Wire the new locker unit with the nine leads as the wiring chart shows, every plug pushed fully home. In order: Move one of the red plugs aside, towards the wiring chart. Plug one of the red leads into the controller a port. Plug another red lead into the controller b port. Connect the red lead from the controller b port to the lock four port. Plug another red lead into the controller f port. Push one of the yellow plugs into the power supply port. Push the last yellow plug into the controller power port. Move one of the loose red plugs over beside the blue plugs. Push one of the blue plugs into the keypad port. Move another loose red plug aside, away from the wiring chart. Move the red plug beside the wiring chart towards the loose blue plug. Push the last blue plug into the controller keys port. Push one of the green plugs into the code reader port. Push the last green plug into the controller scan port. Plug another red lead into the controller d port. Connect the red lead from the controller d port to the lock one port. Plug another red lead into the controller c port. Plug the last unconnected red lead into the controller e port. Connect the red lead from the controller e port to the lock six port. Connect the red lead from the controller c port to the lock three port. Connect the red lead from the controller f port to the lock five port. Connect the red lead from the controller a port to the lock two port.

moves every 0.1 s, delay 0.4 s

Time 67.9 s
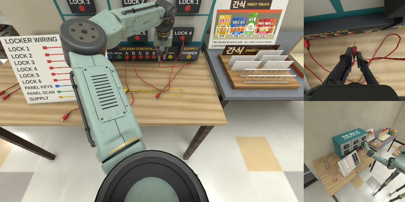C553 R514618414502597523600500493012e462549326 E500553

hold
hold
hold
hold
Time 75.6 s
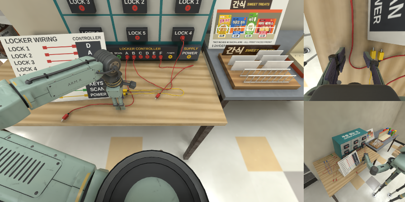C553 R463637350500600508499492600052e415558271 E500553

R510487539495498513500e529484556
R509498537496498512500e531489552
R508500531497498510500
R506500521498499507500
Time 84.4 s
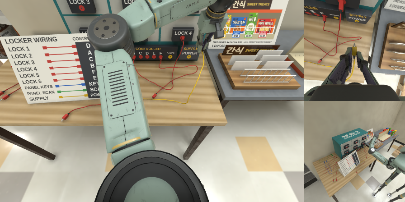C553 R555591393501597526599496512012e476549332 E500553

R501540529501504506500
R498535520501502504500
R496527512
R496521506
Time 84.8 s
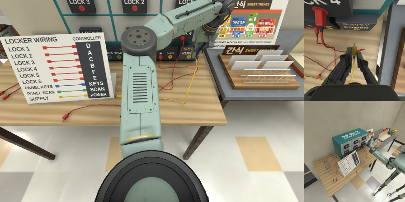C553 R557610409490597523599509505012e492558337 E500553

R496512503
R498503501
hold
hold
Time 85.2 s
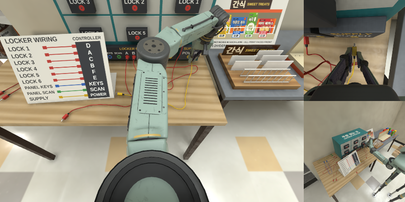C553 R557624417486596524599514502012e501567339 E500553

R501499505500500503500
R502497508500499505500
R502498507
R501499505
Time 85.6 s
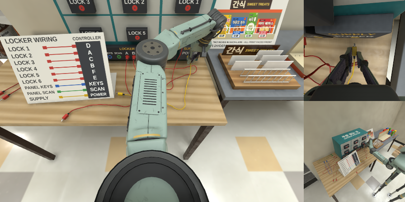C553 R556626417486596524599514502012e500569339 E500553

R500500505
R500500505
R500500505
R500500505
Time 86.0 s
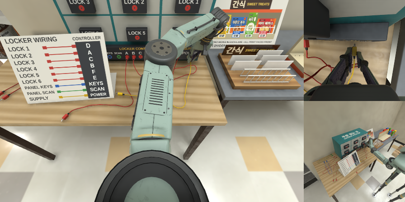C553 R556626420481595524598518503012e506569339 E500553

hold
hold
R499501504
R499501506
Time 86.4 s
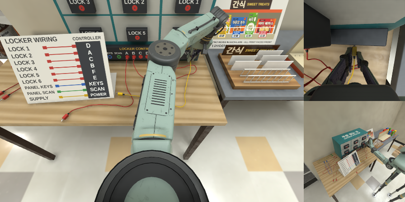C553 R557625422482595524598518503012e509569339 E500553

R499503509
R499504512502501500500
R499505511505501500500
R499505507506501500500
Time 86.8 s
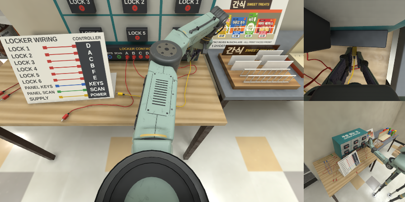C553 R557625422482595523598518503012e510569339 E500553

R499503504503500499500
R500500502498500499500
R500500501
Re502496500
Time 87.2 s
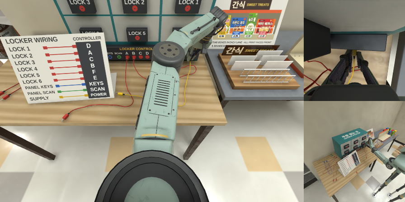C553 R557626424481595525598519503012e512570339 E500553

hold
hold
R500500501500500500512
hold
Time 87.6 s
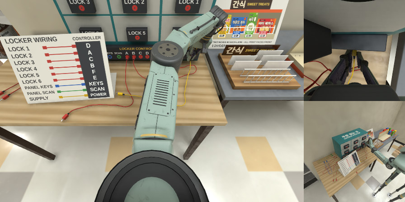C553 R556625424482595524598518503012e511570339 E500553

hold
hold
R500498499
R501489496
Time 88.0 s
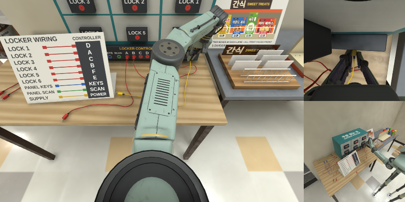C553 R556625424482595524598518503014e511568338 E500553

R503480491
R502479487500498500500
R497484483500494500512
R487490471500487499500
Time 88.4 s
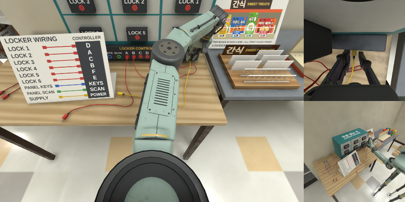C553 R557624423482595524598518503024e511568338 E500553

R478495459500481498500e453489498
R470497454500476497500e449491496
R466499453500474497500e450493493
R461501456500474497500e451495490
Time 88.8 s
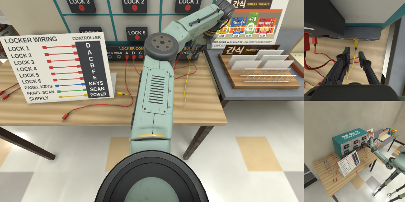C553 R556616417481595524598518509025e506564338 E500553

R457502460500474497500e450496486
R451501465500474497500
R448502472500476498500
R446503477500478498500e453500477
